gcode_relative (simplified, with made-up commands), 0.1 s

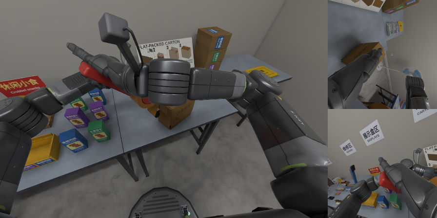R 341 167 1199, -9 90 -42, 97 18 17, 0, tips 64 97 79, 22 51 78, 5 37 73, -12 36 69, -29 45 70. L 497 -61 1076, -57 -82 7, -56 44 70, 30, tips 55 -104 74, 27 -144 97, 5 -153 102, -18 -145 97, -40 -123 85. Base. Head -6 46. Camera 94 -8 1373, 66 -7 -75, -11 -99 1

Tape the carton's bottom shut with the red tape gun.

T1 G91 G1 X-0.1 Y-0.4 Z0.8
T2 G91 G1 X0.0 Y0.0 Z0.0 A0.0 B0.0 C0.0 S29.7
